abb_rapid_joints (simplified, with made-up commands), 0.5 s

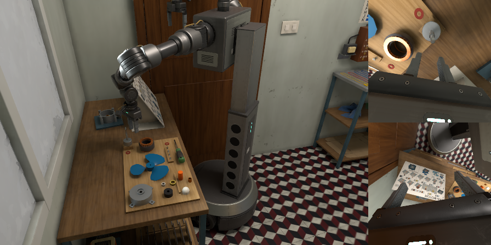R joints 145 -2 -92 109 -61 50 137, 311 45 534, -1 0 -100, -97 24 1, 110. L joints 84 85 -121 117 -57 -16 12, 289 522 99, 0 0 -100, 97 -26 0, 38. Torso joints 849. Base. Camera -556 1379 842, 45 -73 -52, -85 -52 -2
T_ROB_R: MoveAbsJ [144.9,-2.2,-92.2,108.8,-61.1,49.8,137.3], v10, fine, tool0;
T_ROB_R: g_MoveTo 110.0;
T_ROB_L: MoveAbsJ [84.5,85.0,-120.8,116.8,-56.8,-15.8,12.4], v10, fine, tool0;
T_ROB_L: g_MoveTo 38.1;
Set_torso [849.1];
Set_base [0.0,0.0,0.0];

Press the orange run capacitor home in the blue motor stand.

T_ROB_R: MoveAbsJ [145.0,-2.2,-92.2,108.7,-61.2,49.9,137.2], v10, fine, tool0;
T_ROB_L: MoveAbsJ [80.6,105.4,-123.3,121.9,-51.0,-18.5,-8.2], v300, fine, tool0;
Set_torso [848.1];
Set_base [0.1,0.0,0.0];
